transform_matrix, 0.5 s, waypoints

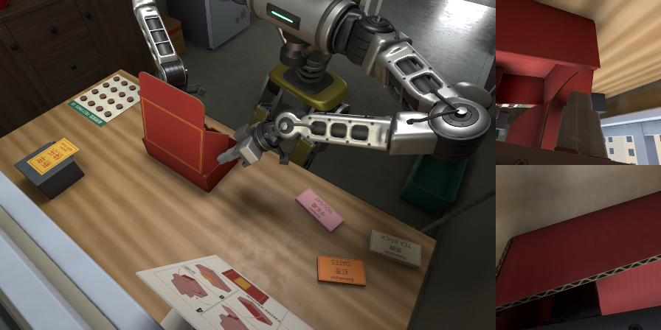R 407 -120 16, 15 17 -98, -19 97 14, 0. L 423 120 132, 52 -55 -66, 83 50 23, 0. Base. Camera 687 496 699, -42 -45 -79, -74 67 1
right matrix: -0.971 -0.188 0.147 0.407 -0.163 0.972 0.167 -0.120 -0.174 0.138 -0.975 0.016; gripper: 0.000
left matrix: -0.202 0.832 0.516 0.423 0.666 0.503 -0.551 0.120 -0.718 0.232 -0.656 0.132; gripper: 0.000
base: 0.000 0.000 0.000

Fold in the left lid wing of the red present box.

right matrix: -0.972 -0.184 0.147 0.408 -0.159 0.973 0.168 -0.120 -0.174 0.140 -0.975 0.009
left matrix: -0.188 0.634 0.750 0.439 0.639 0.659 -0.397 0.064 -0.746 0.404 -0.530 0.138
